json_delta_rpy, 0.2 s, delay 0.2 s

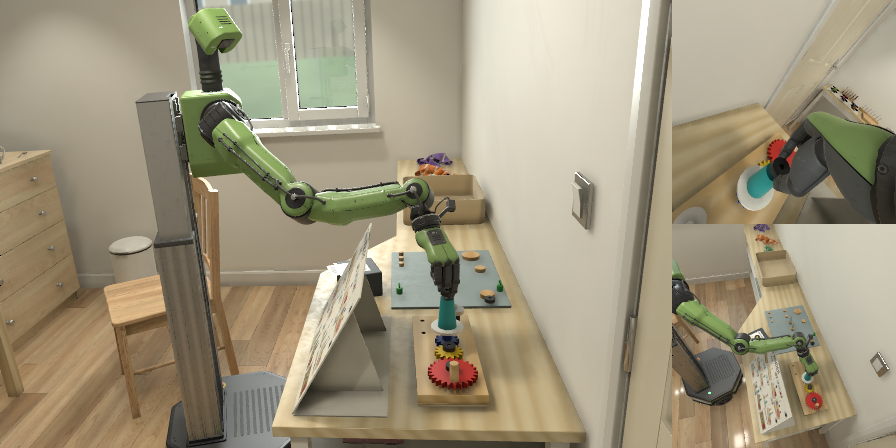R 525 -649 173, 2 -4 -100, 9 -100 4, 12, tips 12 27 125, 18 64 126, 6 45 69, -11 41 61. Base. Camera 119 -1747 737, 14 94 -32, 98 -17 -6

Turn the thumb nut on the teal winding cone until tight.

{"arm": {"grip": 0.20, "thumb": {"thumb_x": -0.3, "thumb_y": -3.3, "thumb_z": 0.8}, "index": {"index_x": 0.6, "index_y": 3.7, "index_z": 0.8}}}
